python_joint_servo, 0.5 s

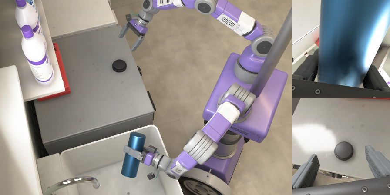R joints -17 61 -26 69 57 46 81, 644 -1 1016, 29 60 -75, 90 -43 0, 94. L joints 78 48 9 114 102 73 125, 376 482 961, 99 -5 -10, 11 63 77, 76. Torso joints 307. Camera 58 1038 2525, 21 -45 -87, -90 -44 2
right.servo_j([-0.304, 1.067, -0.446, 1.209, 1.001, 0.799, 1.416])
right.gripper.move(0.094)
left.servo_j([1.369, 0.836, 0.151, 1.994, 1.789, 1.269, 2.187])
left.gripper.move(0.076)
torso.move(0.307)

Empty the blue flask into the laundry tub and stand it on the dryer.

right.servo_j([-0.304, 1.066, -0.446, 1.210, 1.001, 0.798, 1.415])
left.servo_j([1.370, 0.833, 0.152, 1.997, 1.789, 1.267, 2.203])
left.gripper.move(0.066)
